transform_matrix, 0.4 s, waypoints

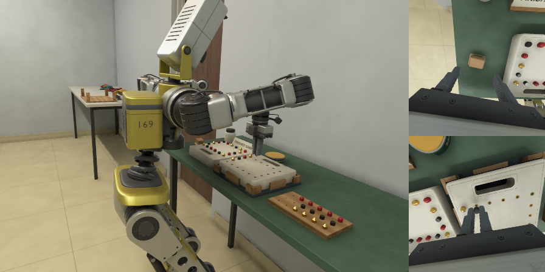R 404 24 81, 0 0 -100, 18 -98 0, 12. L 303 436 109, 0 0 -100, 0 -100 0, 76. Base. Camera -187 -879 429, 35 90 -27, 93 -35 5
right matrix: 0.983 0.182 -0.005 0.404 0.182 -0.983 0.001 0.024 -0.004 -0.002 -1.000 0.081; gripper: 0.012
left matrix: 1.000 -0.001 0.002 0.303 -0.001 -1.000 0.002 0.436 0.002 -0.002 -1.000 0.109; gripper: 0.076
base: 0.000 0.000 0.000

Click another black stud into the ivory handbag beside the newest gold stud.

right matrix: 0.983 0.182 -0.004 0.404 0.182 -0.983 0.004 0.025 -0.003 -0.004 -1.000 0.067; gripper: 0.000
left matrix: 1.000 -0.001 0.002 0.303 -0.001 -1.000 0.001 0.436 0.002 -0.001 -1.000 0.109
